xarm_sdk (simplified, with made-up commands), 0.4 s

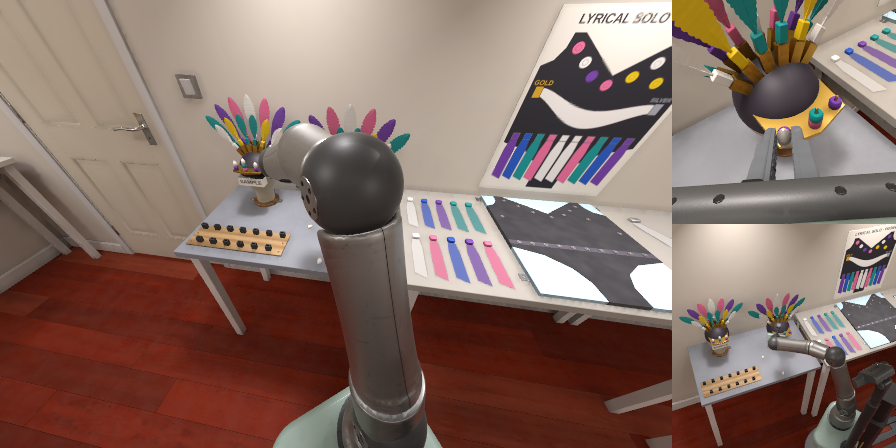R 594 -154 254, 35 -75 -57, -91 -40 -3, 14. Base. Head -27 40. Camera 8 111 611, 68 -35 -64, -45 -89 0
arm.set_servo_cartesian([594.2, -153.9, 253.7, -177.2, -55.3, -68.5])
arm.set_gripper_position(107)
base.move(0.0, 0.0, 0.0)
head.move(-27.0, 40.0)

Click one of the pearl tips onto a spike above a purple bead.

arm.set_servo_cartesian([603.1, -170.7, 253.4, -179.9, -60.1, -66.3])
arm.set_gripper_position(0)
